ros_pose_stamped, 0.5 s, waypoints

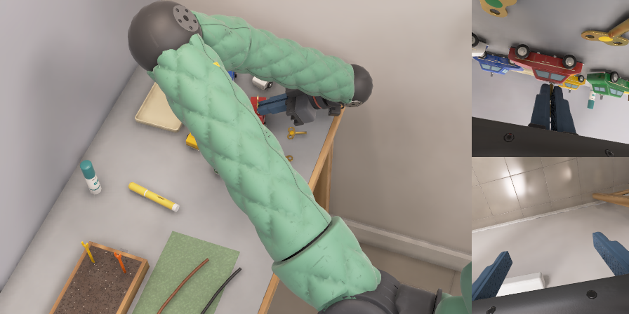R 636 83 1050, 0 0 -100, 0 100 0, 110. L 556 590 875, -19 87 -45, -98 -21 0, 4. Camera -411 193 2146, 52 26 -81, 36 -93 -7
right_pose: {position: {x: 0.6357, y: 0.0835, z: 1.0496}, orientation: {x: 0.000, y: -1.000, z: 0.001, w: 0.001}}
right_gripper: {position: 0.1100}
left_pose: {position: {x: 0.5561, y: 0.5897, z: 0.8754}, orientation: {x: -0.664, y: 0.534, z: 0.407, w: 0.329}}
left_gripper: {position: 0.0042}

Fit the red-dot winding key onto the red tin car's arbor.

right_pose: {position: {x: 0.6356, y: 0.0834, z: 1.0496}, orientation: {x: 0.000, y: -1.000, z: 0.001, w: 0.000}}
left_pose: {position: {x: 0.5559, y: 0.5891, z: 0.8724}, orientation: {x: -0.664, y: 0.535, z: 0.407, w: 0.328}}
left_gripper: {position: 0.0000}
